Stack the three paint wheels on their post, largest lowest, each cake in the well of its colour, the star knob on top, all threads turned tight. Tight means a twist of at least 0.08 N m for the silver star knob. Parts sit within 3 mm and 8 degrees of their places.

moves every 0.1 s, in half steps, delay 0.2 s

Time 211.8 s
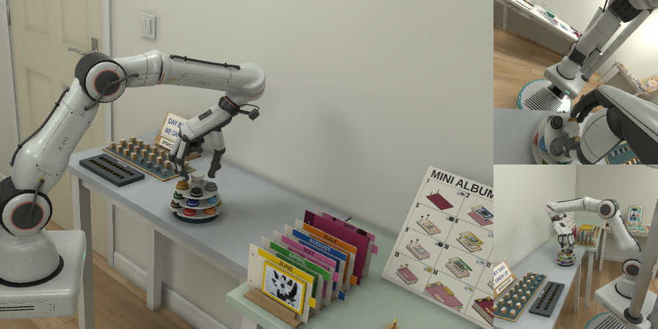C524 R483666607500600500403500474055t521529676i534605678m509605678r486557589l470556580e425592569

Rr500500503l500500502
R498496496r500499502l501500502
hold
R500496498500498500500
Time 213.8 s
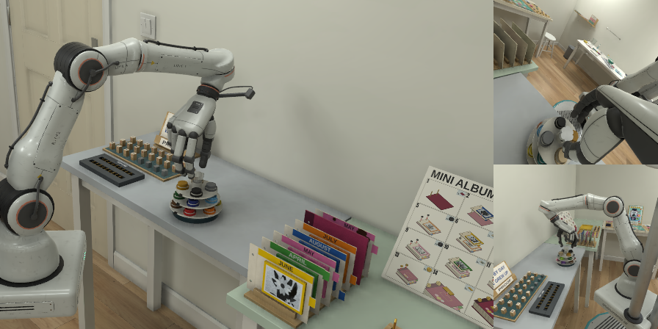C524 R479660605500600501455500411056t521528676i533605678m509605678r486557594l470556584e414587570

R448462471498466500500
R450462471498466500500
R452462471498466502500
R454464473498470502500
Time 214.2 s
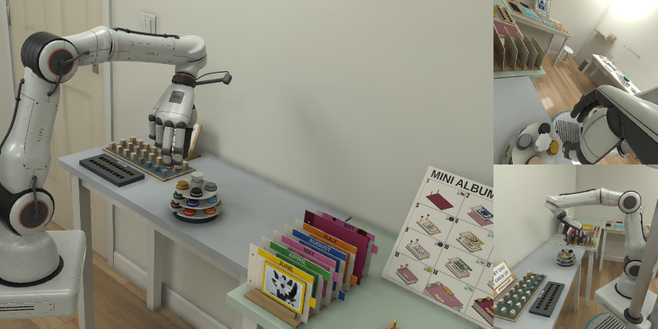C524 R468652599501600500481500402056t521528676i533605678m509605678r486557594l470556584e399581560

R463472478500476500500
R473480484500482500500
R485490491
R496498496498498502500
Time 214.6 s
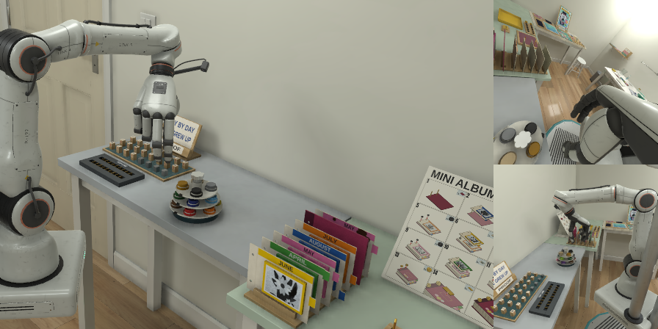C524 R460645594501600501502501400056t521528676i533605678m509605678r486557594l470556584e387578549

hold
hold
hold
hold
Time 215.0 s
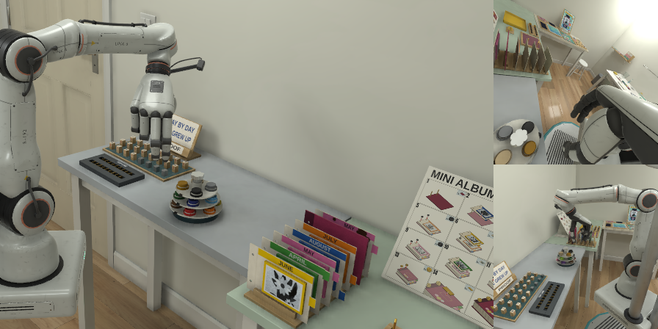C524 R459645593500600500505500400056t521528676i533605678m509605678r486557594l470556584e386578547

hold
R500498498
hold
hold
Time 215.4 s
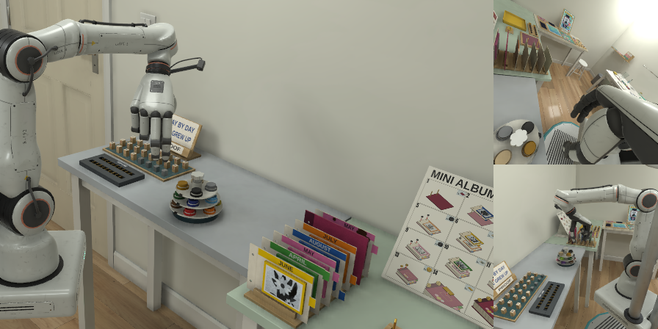C524 R459645593500600500505500400056t521528676i533605678m509605678r486557594l470556584e386578547

hold
hold
hold
hold
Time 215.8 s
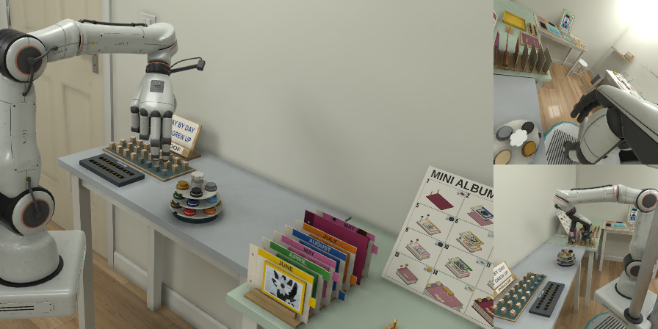C524 R459645593500600500505500400056t521528676i533605678m509605678r486557594l470556584e386578547

done
